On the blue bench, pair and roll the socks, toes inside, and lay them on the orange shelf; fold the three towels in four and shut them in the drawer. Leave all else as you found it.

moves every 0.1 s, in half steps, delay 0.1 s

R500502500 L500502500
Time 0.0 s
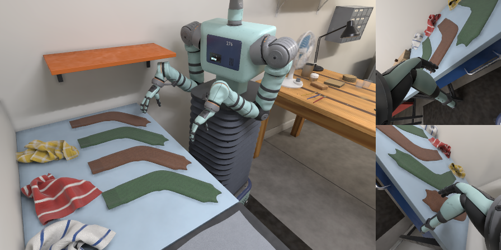C532 R459637504500600500431500427081t513490603i518589604m503590605e518632564 L517639451500600500569500572080t513510603i518411604m503411605e593632492

Le500502492
Le505504479
hold
hold
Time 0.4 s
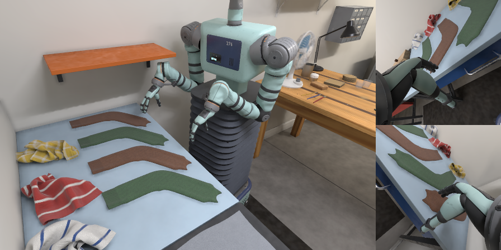C532 R459637504500600500431500427081t513490603i518589604m503590605e518632564 L517639451500600500569500572080t513510603i518411604m503411605e593632489

hold
B501501499
B505508495
B511519487
B518531479
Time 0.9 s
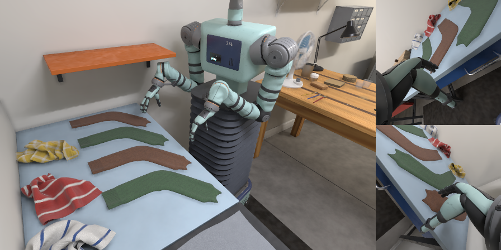C532 R459637503500600499430500428081t513490603i518589604m503590605e520632560 L516639450500600499570500572080t513510603i518411604m503411605e594632484

B525540473
R503502492 B529546469
B531549467
B531550466
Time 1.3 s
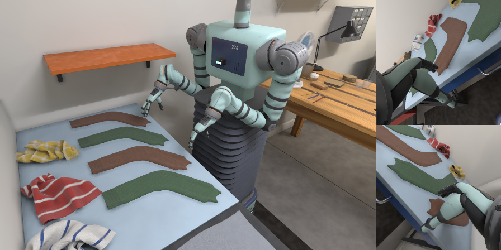C532 R463637489500600500424500435081t513490603i518589604m503590605e529632541 L515639431500600500576500565080t513510603i518411604m503411605e595632458

B529547468
B525541472
B520533477
B514523484
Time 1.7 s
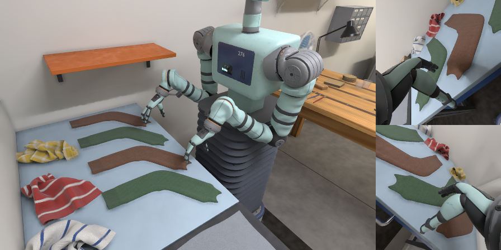C532 R465637475500600500419500442081t513490603i518589604m503590605e536632523 L512639413500600500582500558080t513510603i518411604m503411605e594632434

B507511493
hold
hold
hold
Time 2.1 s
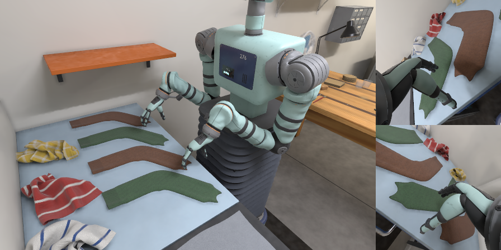C532 R465637473500600500417500444081t513490603i518589604m503590605e537632520 L511639409500600500583500556080t513510603i518411604m503411605e594632430

hold
hold
hold
hold
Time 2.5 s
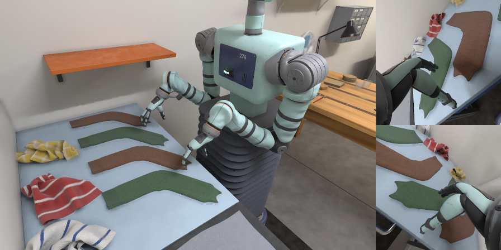C532 R465637473500600500417500444081t513490603i518589604m503590605e536632520 L511639409500600500583500556080t513510603i518411604m503411605e594632430

R467502491t500501500i500499500e452506505 L489502512500508500500t500499500i500501500e490502483
R432504479t500507502i500496501m500498500e404508515 L475502521500516500500t500493502i500504501m500502500e481504464
R419506477t500502501i500499501e392500521 L469502522500518500500t500498501i500501501e476504458
R419504477t500508502i500495501e391492526 L471500524500518500500t500492502i500505502e476502458
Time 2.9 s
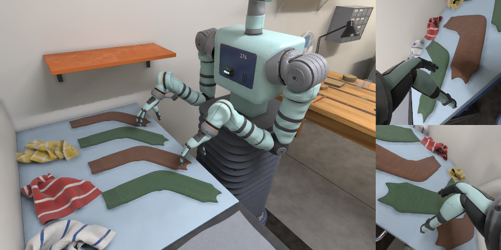C532 R456638470500600500417500444081t513493604i518587605m503589605e520633522 L508639412500600500587500550080t513507604i518413605m503411605e591633424

R422502479t500511502i500492502m500497501e400484520 L474500526500518500500t500489502i500508502m500503501e474500457
R423502480t500502500i500496500m500495500e420482499 L474500526500516500500t500498500i500504500m500505500e472498456
R421502476i500502499 L473500525502518501500t500499500i500499500m500502500e470496456
R421504476t500498499i500505498m500496500 L471502524502518501500t500492501i500503501m500504500e470494456
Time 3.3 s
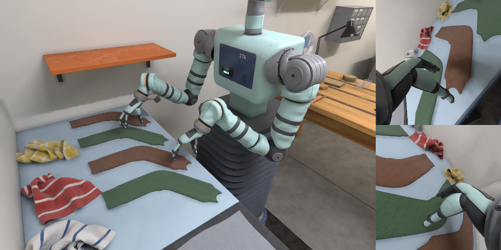C532 R438638465501600500417501444070t513499605i518578607m503585606e501629522 L501639418500600499593500538071t513501605i518419606m504415606e585632414

R423504477i500505498m500497500 L472502522502518501500t500500499i500501499m500503500e467492457
R425504478i500504498m500496500 L473500528500518500500t500501500i500502500m500502500e464490455
R433506480499498502500t500501499i500505498 L468504541500524500500t500493500i500506500m500504500e453484449
R444508482t500502500m500499500 L461508555502530501500t500502499i500499499m500504500e443476442
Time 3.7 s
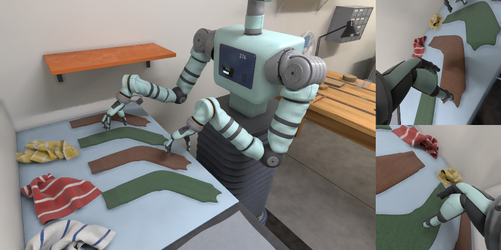C532 R419639459501600500418501443068t513499605i517579607m504580605e488624518 L493639426500600499598500521066t513499606i518421606m504419606e576630404

R447510485t500513501i500497500m500496500 L457510560502532501500i500501499m500504500e433468443
R448510483t500503500i500503499 L457510560502532501500t500505498i500500499m500504500e429462452
R448510483t500501499i500498498 L457510560502530501500t500501499i500503500e435466474
R450510484t500499500i500505499 L459510562502532501500t500498500i500504500m500504500
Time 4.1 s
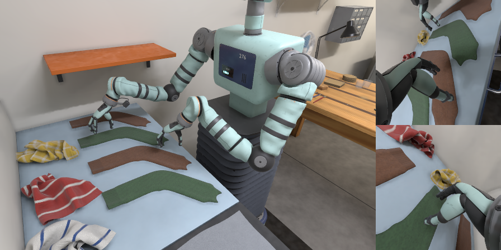C532 R408641456501600500418501443059t513505605i517577608m504577605e479619514 L485641437500600499600500500064t513499605i518423606m504423606e561623394

R450510484t501511500i500498500m500495500 L459508562503532500500t500496500
R450510484t500503500i501504499m500496500 L458508563503532500500t500493500i500503500
R450510484i500496498 L456510562502532501500t501483499i500509500m500505499
R453510484i500495498 L461510558502530501500t500499500i500502500m500502500
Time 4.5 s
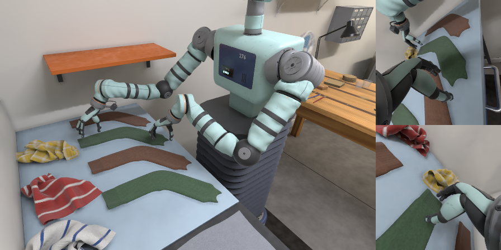C532 R396643453501600500418501443054t513509605i518578607m504573605e471612509 L475643451501600499597499476055t513494605i518427606m504426605e549617398

R473514490t500500499i500502500m500499500 L477512535502518501500t500495500i500504500m500504500
R492518497t500512499i500499501m500496499 L494518513t499506500i500497500m500499500
R503520500t500501500i500498500m500499500 L503520502500502503500
R506520499t500507499i500489499m500497499 L504518501
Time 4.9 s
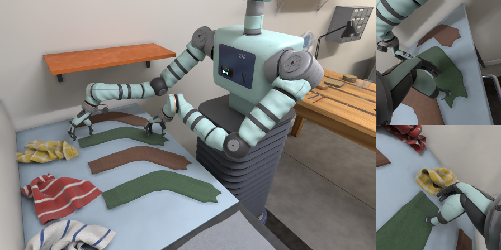C532 R391647451500600500418500443047t513513604i517575606m504570605e469609507 L470647457500600499594500465050t513492605i518429606m504429605e546616400

R503512500t500493500i500497499m500502500 L502512501
L500506500
hold
hold
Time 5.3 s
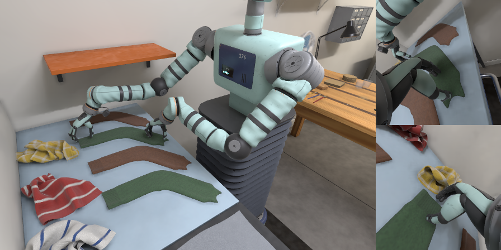C532 R391648451500600500418500443051t513508604i517572605m504572605e469610507 L470648457500600500594500465052t513493605i518428606m504428605e546616400

hold
R503500500
L504502501
R504500498
hold
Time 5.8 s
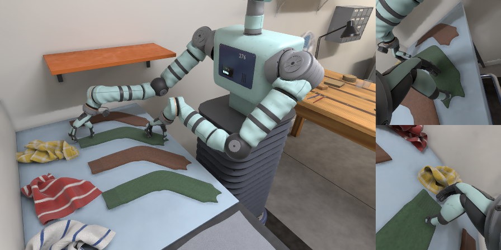C532 R391648451500600500418500443053t513507604i517572605m504572605e469610507 L470648457500600500594500465052t513493605i518428606m504428605e546616400

hold
hold
R503504502 L503504500
R503508502 L503508500
R504508501 L503510500
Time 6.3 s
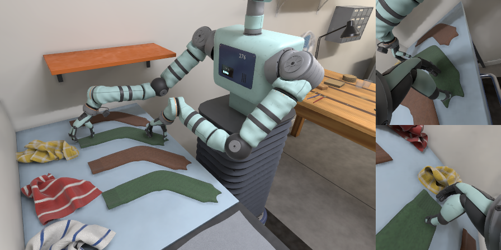C532 R391649451500600500418500443053t513507604i517572605m504572605e470610507 L471649457500600500594500465052t513493605i518428606m504428605e547616400

R504508501 L503508500
R503508500 L500508500
R503508500 L500508500
R503506500 L503506500
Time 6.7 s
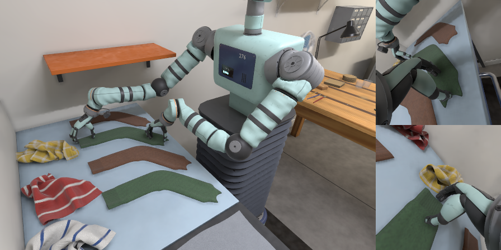C532 R392650451500600500418500443053t513507604i517572605m504572605e470610507 L470650457500600500594500465052t513493605i518428606m504428605e547616400

hold
hold
R506496502 L499500502
R510492503 L495498504
